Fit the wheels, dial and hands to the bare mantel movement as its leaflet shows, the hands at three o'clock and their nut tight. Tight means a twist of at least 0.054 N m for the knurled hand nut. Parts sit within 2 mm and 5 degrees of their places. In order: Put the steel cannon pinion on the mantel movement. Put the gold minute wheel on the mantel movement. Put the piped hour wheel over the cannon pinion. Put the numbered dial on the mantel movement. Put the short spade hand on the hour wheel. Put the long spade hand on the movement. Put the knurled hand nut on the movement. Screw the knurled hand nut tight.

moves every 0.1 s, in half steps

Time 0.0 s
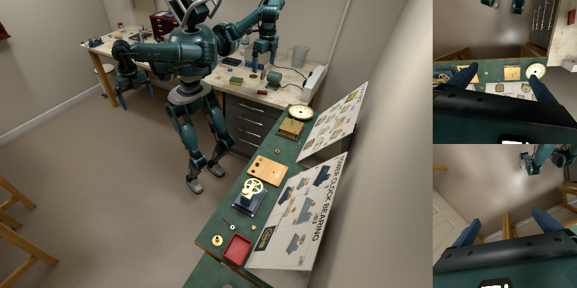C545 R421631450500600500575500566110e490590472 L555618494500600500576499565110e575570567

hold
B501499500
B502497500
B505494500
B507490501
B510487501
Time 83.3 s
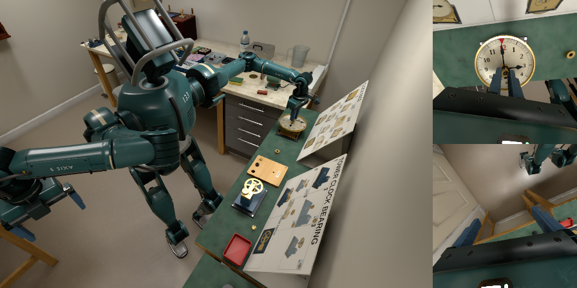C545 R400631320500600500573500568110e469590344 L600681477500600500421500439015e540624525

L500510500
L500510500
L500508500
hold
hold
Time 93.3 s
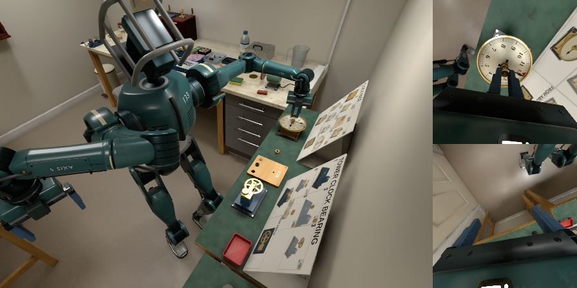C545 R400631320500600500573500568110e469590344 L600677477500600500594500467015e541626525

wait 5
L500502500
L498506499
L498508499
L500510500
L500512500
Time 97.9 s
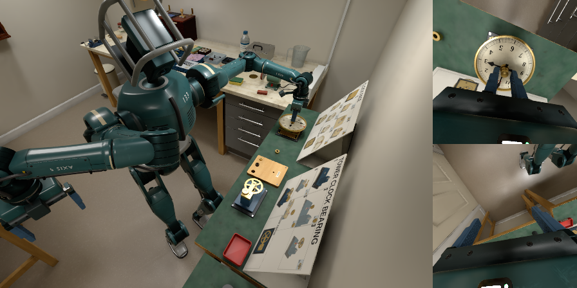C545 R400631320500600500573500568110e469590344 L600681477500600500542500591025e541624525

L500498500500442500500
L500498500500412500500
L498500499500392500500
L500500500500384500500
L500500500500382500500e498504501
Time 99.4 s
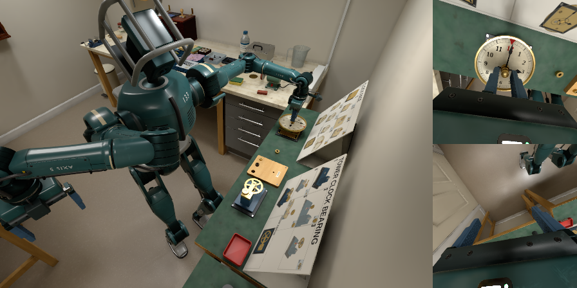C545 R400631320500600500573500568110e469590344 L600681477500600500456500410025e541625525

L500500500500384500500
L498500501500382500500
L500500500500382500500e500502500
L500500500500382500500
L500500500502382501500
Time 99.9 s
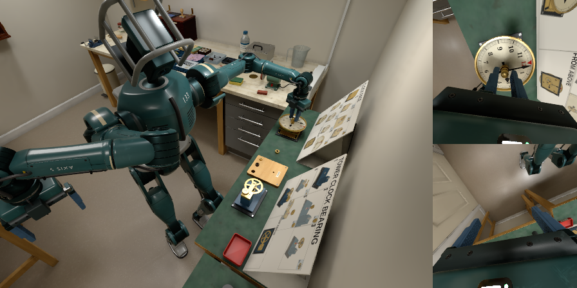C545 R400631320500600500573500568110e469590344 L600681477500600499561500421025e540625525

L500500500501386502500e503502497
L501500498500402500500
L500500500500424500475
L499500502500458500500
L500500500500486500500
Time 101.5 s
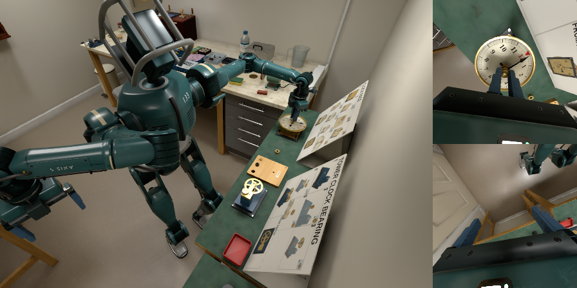C545 R400631320500600500573500568110e469590344 L600681477499600500505500400015e541625525

L500500500498618499500e498502501
L500500500498618499500
L500500500498618499500
L500500500498616499500e498502501
L500500500500618500500
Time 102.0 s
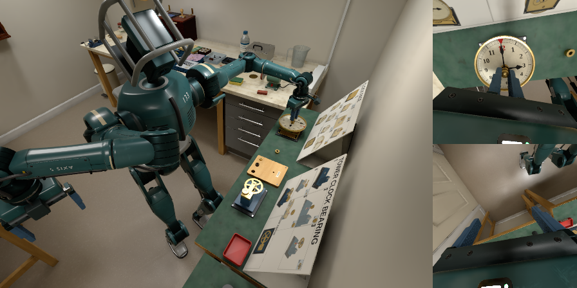C545 R400631320500600500573500568110e469590344 L600681477500600500413500450015e541625525

L499500502500618500500
L499500502499618502500e500498500
L501500502499618502500
L502500501498616499500
L502500501498616499500e501506498
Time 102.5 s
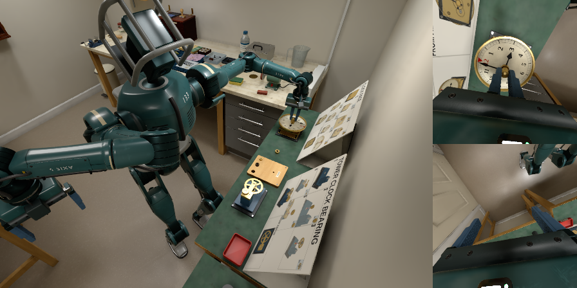C545 R400631320500600500573500568110e469590344 L599681477500600499416500555015e541624525

L502500501500618500500
L502500501500618500500
L502500501498618499500
L502500501498616499500e500502500
L502500501499598498500
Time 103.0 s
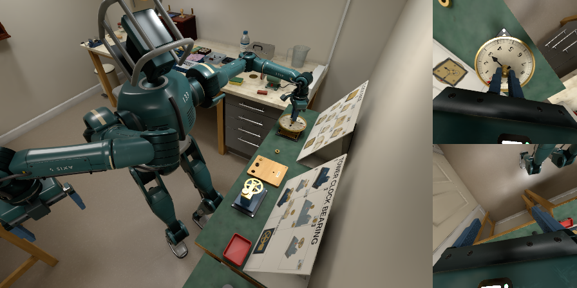C545 R400631320500600500573500568110e469590344 L599681477499600500511501599015e541625525

L502500501501576498510
L502500501500542500509
L502500501500514500500
hold
L501500498498496499500
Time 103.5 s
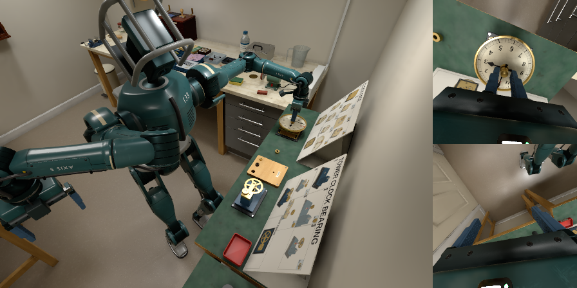C545 R400631320500600500573500568110e469590344 L600681477500600500545500589024e541624525

L500500500500470500500
L500500500500440500500
L500500500500412500500e501508498
L498500499500392500500
L500500500500386500500
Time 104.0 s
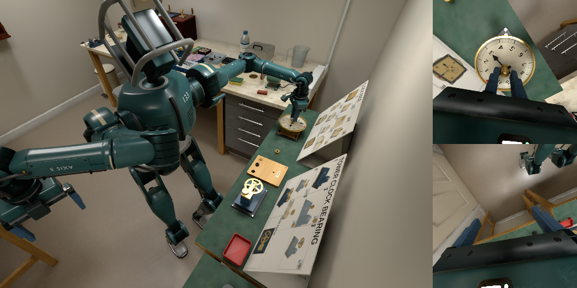C545 R400631320500600500573500568110e469590344 L600681477500600499484501599024e540625525

L500500500502384501500
L500500500500382500500e500500500
L500500500500382500500
L500500500500384500500e501508498
L500500500500382500500
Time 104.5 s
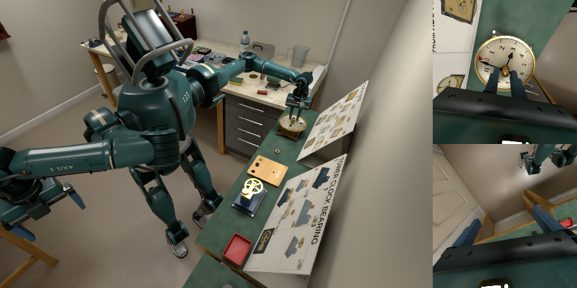C545 R400631320500600500573500568110e469590344 L600681477500600500405500531024e541625525

L500500500500382500500
L498500499499382502500
L500500500500384500500e498504501
L502500501502384501500
L500500500502382501500
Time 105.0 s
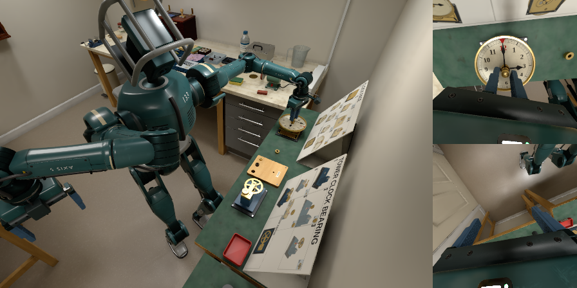C545 R400631320500600500573500568110e469590344 L600681477500600499429499430024e541625525

L500500500502382501500e500500500
L500500500500382500500
L500500500500382500500e501508498
L500500500500384500500
L500500500500384500500
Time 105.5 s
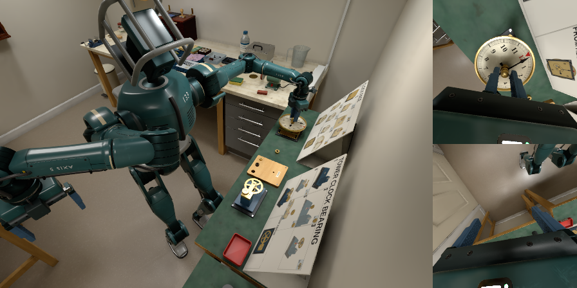C545 R400631320500600500573500568110e469590344 L600681477500600499531499405024e540626525

L498502499502382501500
L500500500502386501500e500502500
L501500498500402500500
L500500500500424500476
L500500500500458500500
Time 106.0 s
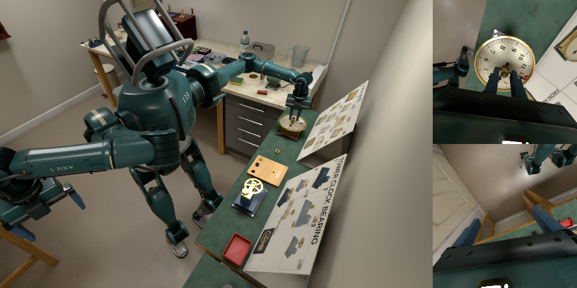C545 R400631320500600500573500568110e469590344 L600681477500600500595500469024e540626525

L500500500500484500500
hold
hold
hold
L500500500500530500500
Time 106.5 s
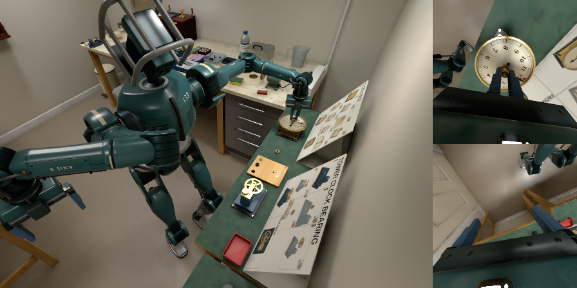C545 R400631320500600500573500568110e469590344 L600681477500600500596500474015e540625525

L500500500500564500500e503504497
L500500500500590500500
L500500500498606499500
L500500500500616500500e500500500
L500500500500618500500
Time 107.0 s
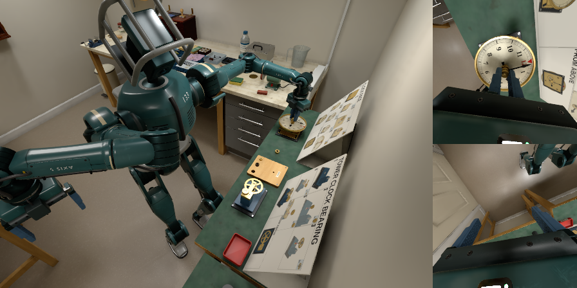C545 R400631320500600500573500568110e469590344 L600681477500600500537500407015e541625525

L500500500498618499500
L500500500498618499500e500500500
L500500500500618500500
L500500500500618500500
L500500500498618499500e498502501
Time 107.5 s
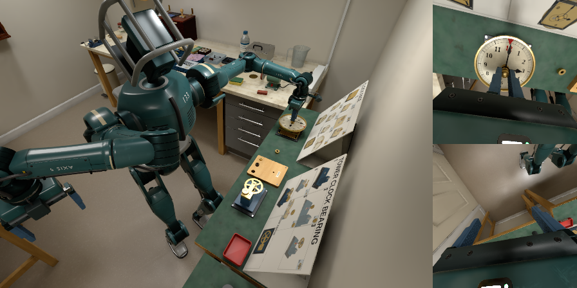C545 R400631320500600500573500568110e469590344 L600681477500600500433500425015e541625525

L500500500498618499500
L500500500500618500500
L500500500500618500500e503502497
L502500501499618502500
L502500501499616502500
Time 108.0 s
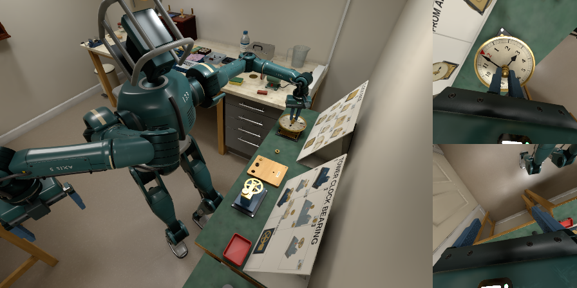C545 R400631320500600500573500568110e469590344 L600681477499600500403499526015e541625525

L502500501498616499500e500502500
L502500501498618499500
L502500501500618500500
L502500501500618500500e498500501
L502500501498618499500
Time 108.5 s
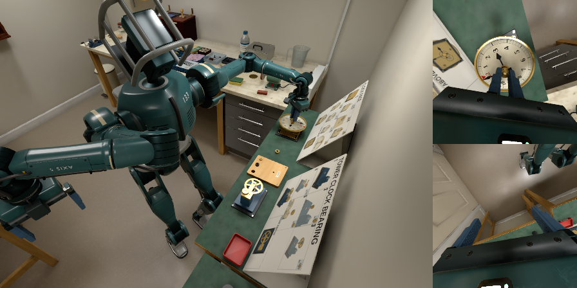C545 R400631320500600500573500568110e469590344 L599681477499600500479500598015e541625525

L502500501498614499500
L502500501500598500500
L502500501500576500510e498504501
L502500501498544499509
hold
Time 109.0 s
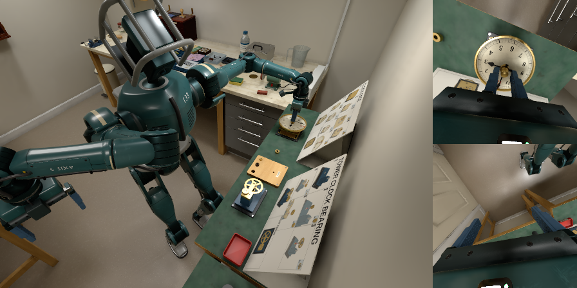C545 R400631320500600500573500568110e469590344 L600681477499600499546501589024e541625525

hold
L500500500500494500500
L500500500500470500500
L500500500500442500500
L500500500502414501500
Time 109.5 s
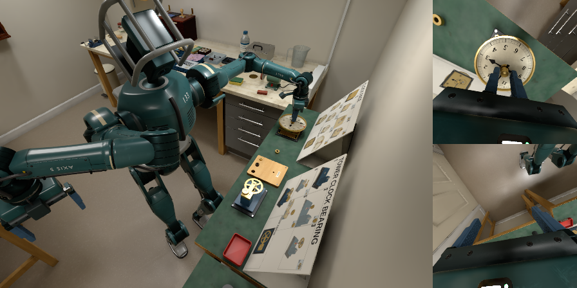C545 R400631320500600500573500568110e469590344 L600681477499600499517501599024e541625525

L500500500502394501500e498502501
L500500500500384500500
L500500500500384500500
L498500499502384501500e498502501
L501498498502384501500
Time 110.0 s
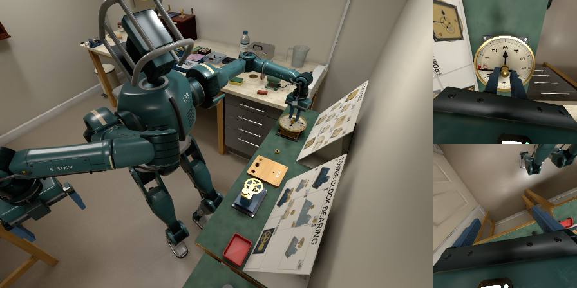C545 R400631320500600500573500568110e469590344 L600681477500600500422500562024e541625525

L500500500500382500500
L500502500500384500500e495504503
L500500500500384500500
L500498500500384500500
L500500500502384501500e500500500
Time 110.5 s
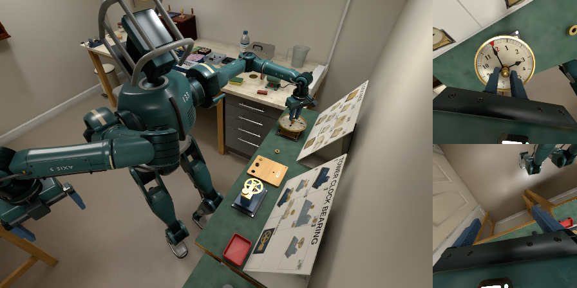C545 R400631320500600500573500568110e469590344 L600681477500600499409499459024e540625525

L500500500502384501500
L500500500500382500500e498504501
L500500500500382500500
L500500500500384500500
L500500500502384501500e503504497
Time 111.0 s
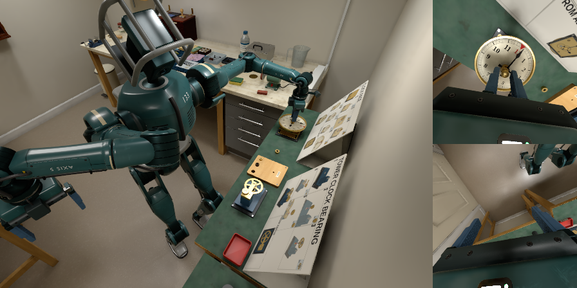C545 R400631320500600500573500568110e469590344 L600681477500600499495499400024e540625525

L500500500502384501500
L500500500500384500500
L500502500500384500500e500502500
L500500500500386500500
L500500500502402501500
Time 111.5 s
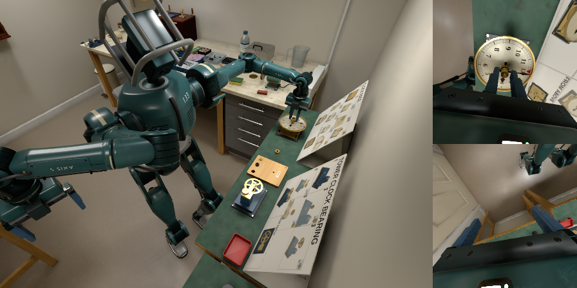C545 R400631320500600500573500568110e469590344 L600681477500600499585500447024e540626525

L500500500502426501476
L501500498500458500500
hold
hold
hold
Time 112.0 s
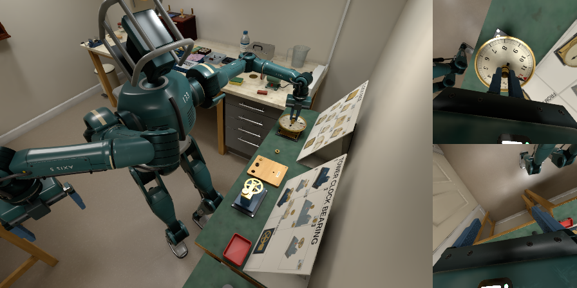C545 R400631320500600500573500568110e469590344 L600681477500600500596500471015e541625525

hold
L500500500500526500500e501508498
L501500498498554499500
L501500498498578499500
L500500500500594500500
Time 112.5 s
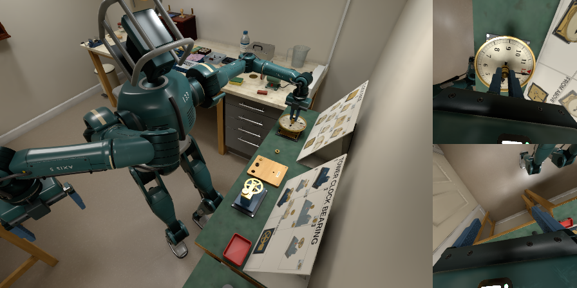C545 R400631320500600500573500568110e469590344 L600681477500600500574500432015e541626525

L500500500500602500500e500500500
L500500500498604499500
L500500500498604499500
L500500500500604500500e498502501
L500500500500604500500
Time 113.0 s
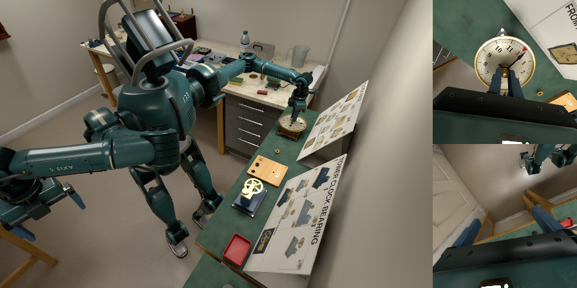C545 R400631320500600500573500568110e469590344 L600681477500600500485500401015e541625525

L500500500498602499500
L500500500500602500500
L500500500500604500500e501506498
L500500500499604502500
L499500502498604501500
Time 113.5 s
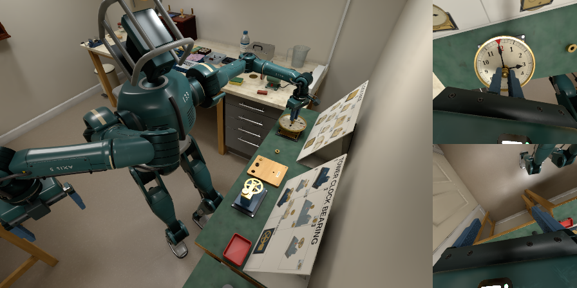C545 R400631320500600500573500568110e469590344 L600681477500600500410500456015e541625525

L499500502498604499500
L499500502500602500500
L501500502500604500500e500502500
L501500502500604500500
L501500502500604500500
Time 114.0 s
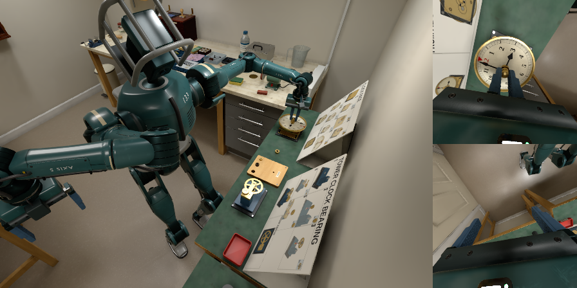C545 R400631320500600500573500568110e469590344 L599682477499600500413500549015e541625525

L502500501500600500500e498502501
L502500501500586500500
L502500501500570500500
L502500501498562499500
L502500501498560499500
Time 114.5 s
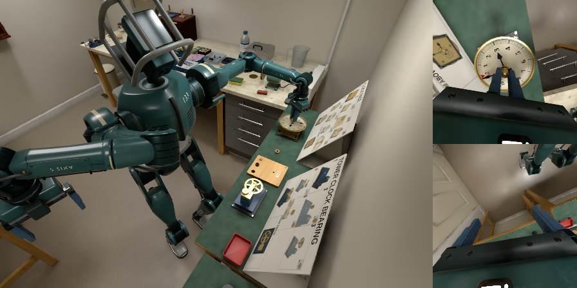C545 R400631320500600500573500568110e469590344 L599682477499600500468500595015e541625525

L502500501500560500500
L502500501501560498500
L502500501498560499500e495506503
L500500500500482500500
hold
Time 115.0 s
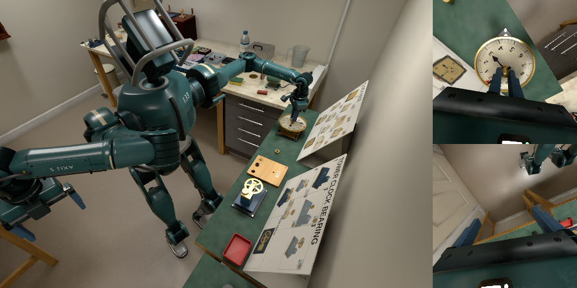C545 R400631320500600500573500568110e469590344 L599682477499600500489500599015e541625525

hold
hold
hold
L500500500500526500500
L500500500500550500500
L500500500500556500500
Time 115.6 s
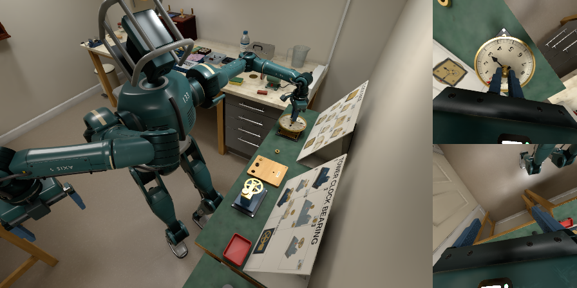C545 R400631320500600500573500568110e469590344 L599682477499600500506500600015e541624525

L500500500500550500500
L500500500500532500500
hold
hold
L500500500500500500510
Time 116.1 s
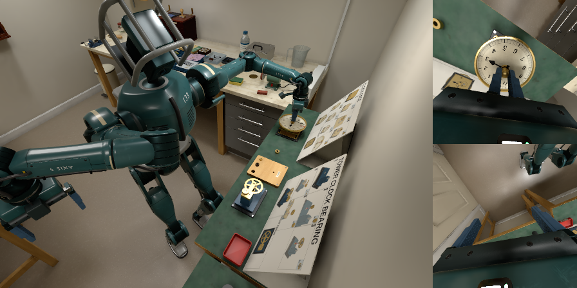C545 R400631320500600500573500568110e469590344 L599682477499600500529500596015e541624525

L500500500500500500509
hold
hold
L500500500500500500516
L500496500
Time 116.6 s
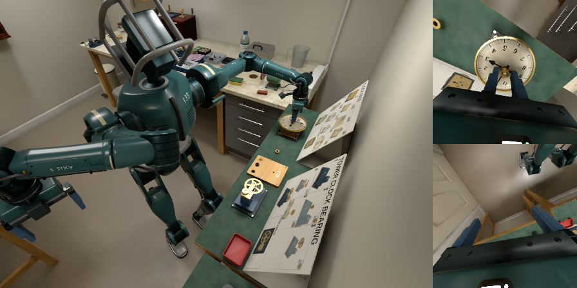C545 R400631320500600500573500568110e469590344 L599682477499600500529500596031e541624525

L500488500
L500470500
L500450500
L500430500
L501414498
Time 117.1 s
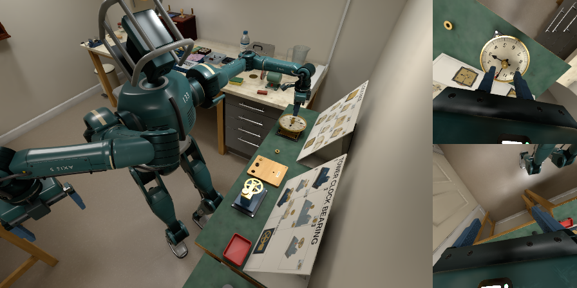C545 R400631320500600500573500568110e469590344 L599669477500600500529500596040e541623525

L501408498e516500486
L500410500
L500424500499500502500
L500440500
L501462498
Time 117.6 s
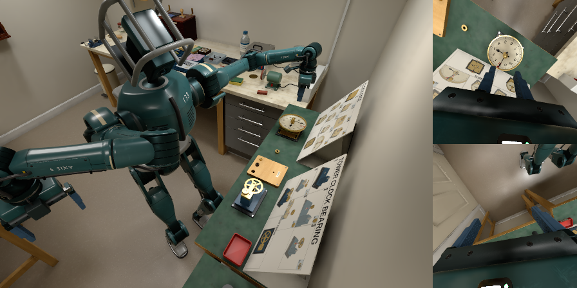C545 R400631320500600500573500568110e469590344 L599648477499600499529501596040e545622522

L500482500
hold
hold
hold
hold
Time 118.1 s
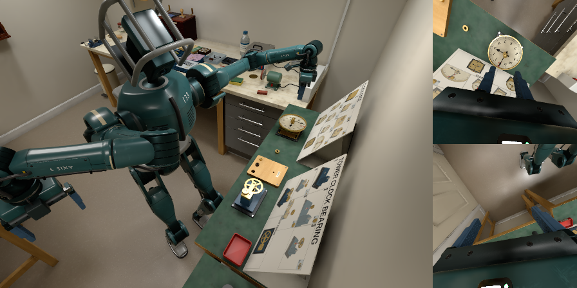C545 R400631320500600500573500568110e469590344 L599647477499600500529501596040e545622521

hold
hold
hold
hold
hold
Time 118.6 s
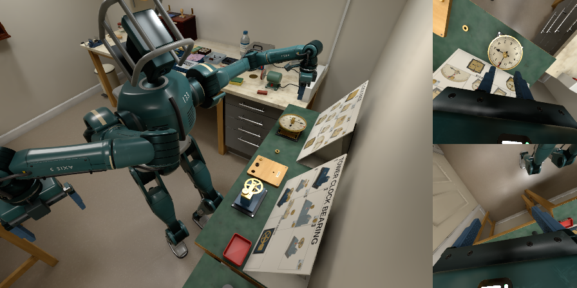C545 R400631320500600500573500568110e469590344 L599647477499600500529501596040e545622521

done
